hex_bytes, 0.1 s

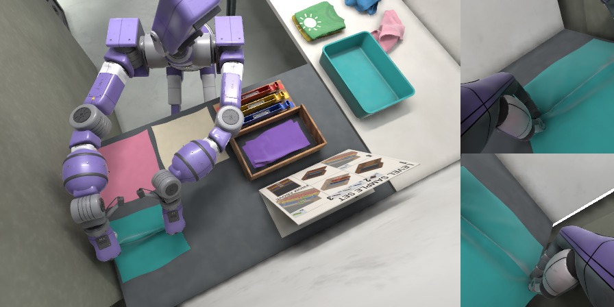R -355 888 -42, -23 97 -11, 42 0 -91, 0, tips 14 37 125, 17 50 125, 7 45 63, -10 43 55. L -177 919 35, -14 99 -3, -28 -1 96, 0, tips 17 -46 122, 17 -60 124, 7 -45 63, -10 -43 56. Base. Camera 933, 4 95 32, 100 -4 0

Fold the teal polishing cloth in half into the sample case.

800800800800800800FFF800800800800800800800800800800800800800800800800800800FFF800800800800800800800800800800800800800800800
